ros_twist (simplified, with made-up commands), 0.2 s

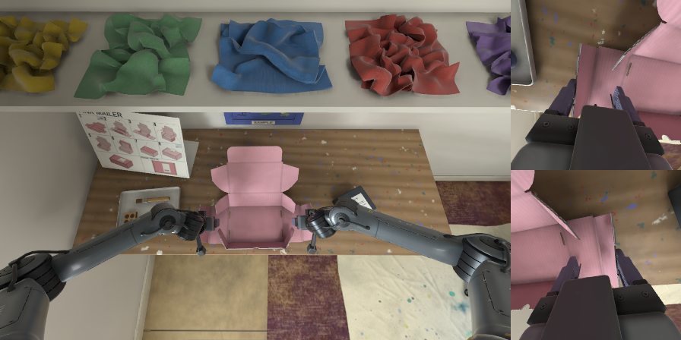R 335 -193 71, 17 5 -98, 3 -100 -5, 70. L 328 191 72, 18 -4 -98, 1 -100 5, 70. Base. Camera 216 0 937, 36 0 -93, 0 -100 0

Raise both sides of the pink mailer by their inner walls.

right_twist: {linear: {x: -0.004, y: 0.077, z: 0.004}, angular: {x: 0.10, y: -0.12, z: 0.03}}
right_gripper: {position: 0.070}
left_twist: {linear: {x: -0.005, y: -0.074, z: 0.004}, angular: {x: -0.11, y: -0.11, z: -0.04}}
left_gripper: {position: 0.070}
cmd_vel: {linear: {x: 0.000, y: 0.000}, angular: {z: 0.00}}
